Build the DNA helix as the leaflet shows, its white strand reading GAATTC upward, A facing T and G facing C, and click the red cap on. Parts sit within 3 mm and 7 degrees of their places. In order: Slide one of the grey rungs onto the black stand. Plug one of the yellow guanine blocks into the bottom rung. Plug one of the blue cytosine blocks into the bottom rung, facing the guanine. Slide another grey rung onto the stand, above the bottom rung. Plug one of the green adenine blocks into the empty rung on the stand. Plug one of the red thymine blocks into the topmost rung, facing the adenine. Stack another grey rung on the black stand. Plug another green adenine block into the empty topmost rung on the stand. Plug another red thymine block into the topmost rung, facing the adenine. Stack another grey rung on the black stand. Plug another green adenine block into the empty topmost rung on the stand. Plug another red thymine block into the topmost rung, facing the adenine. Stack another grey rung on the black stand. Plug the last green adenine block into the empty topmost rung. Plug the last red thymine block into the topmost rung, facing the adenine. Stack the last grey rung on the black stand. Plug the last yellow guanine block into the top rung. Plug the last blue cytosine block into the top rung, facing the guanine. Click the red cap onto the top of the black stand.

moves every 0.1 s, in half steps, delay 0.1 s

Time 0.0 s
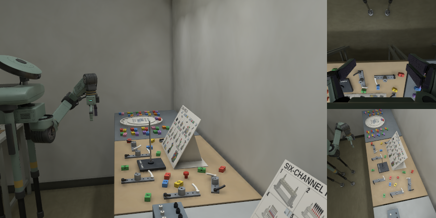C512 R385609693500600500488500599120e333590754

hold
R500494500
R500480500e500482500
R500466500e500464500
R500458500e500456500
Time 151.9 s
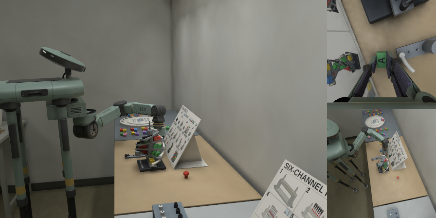C512 R486657669498599485401500515023e423604741

R500496502
R500482500
R500466500
R500452500
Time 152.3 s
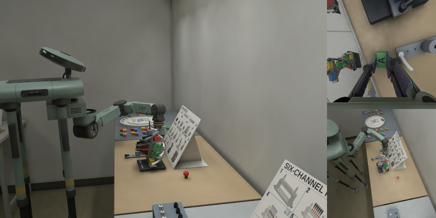C512 R486654669498599485401500515023e423603741

R500448500
R500464500
hold
hold
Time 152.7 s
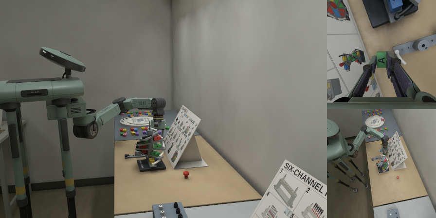C512 R486645669498599485401500515023e423598740

R500500500
R498496498
R496480498
R492462499498498500500
R479440496498494500500
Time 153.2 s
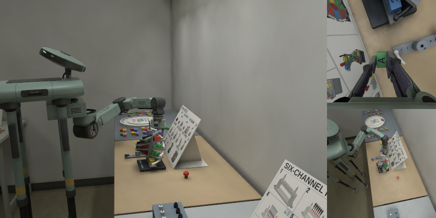C512 R486644669498599484401500515023e423598740

R463422490496490500500
R446412484494488501500
R435408477492488501500
R430410470492488503500
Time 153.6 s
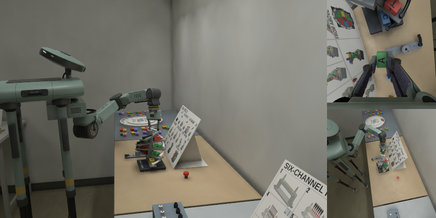C512 R479628667499598482400501509023e418591740

R429414462492488503500
R432420447492492503500e477452489
R436428435492498501500
R448436413494506501500e539472467
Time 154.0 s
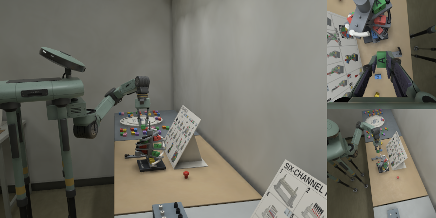C512 R464610658501597476400501500023e411581739

R466450399496514502500e579486455
R488466391498522502500e607494436
R505474387500528500500e610490419
R526482392504532500500e615496398
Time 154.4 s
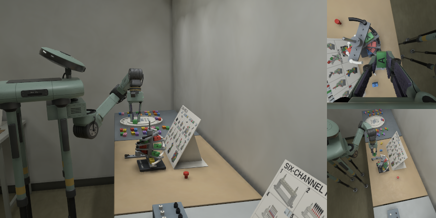C512 R456598637498597474400500510023e425576729

R548488404508536497500e602496392
R565502434511534495500e574498407
R569516470513526494500e541500439
R548528495509516495500
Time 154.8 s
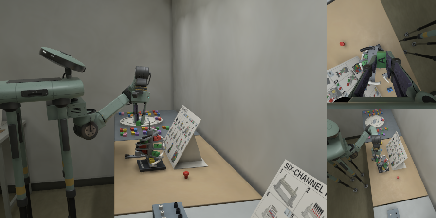C512 R466596618493598482406499535023e446574707

R525534503
R509524505
R502508504500500498500
hold
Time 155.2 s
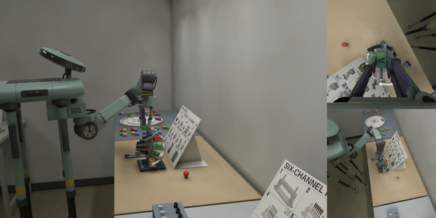C512 R472601617494599486409500541023e449576704

hold
R502514500
R502530500500502500500
R502536502
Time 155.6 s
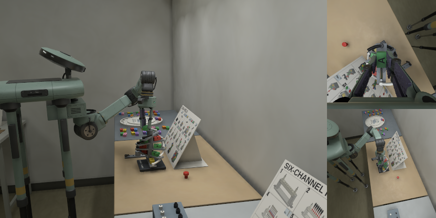C512 R472603617494599487409500541023e450577705

R500530502
R500522500
R500514500
R500510500
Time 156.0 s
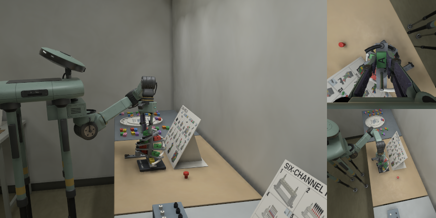C512 R473609617494599487409500542023e450580706

R500510500
R500508500
R500508500
hold
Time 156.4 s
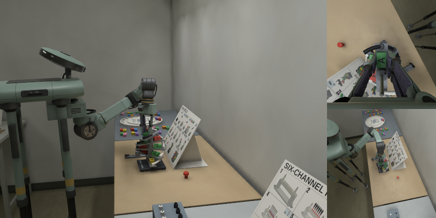C512 R473611617494599487409500542023e450581707

hold
hold
R500500500500500500512
hold
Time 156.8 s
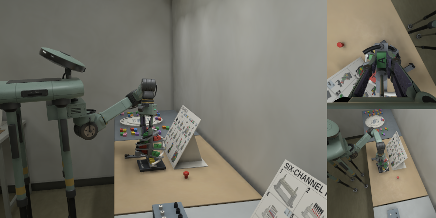C512 R473612617494599487409500542023e451581707

hold
hold
hold
hold
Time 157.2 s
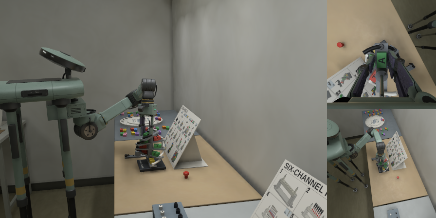C512 R473612617494599487409500542035e451581707

R500488500
R500468500
R500442504500498500500
R501418508500496500500
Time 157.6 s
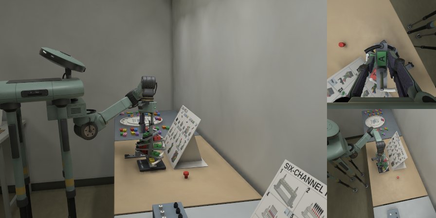C512 R473607617494599487409500542035e450580706

R508412531500484500500
R518420566500466500500
R525446598500454500500
R527478612498450500500
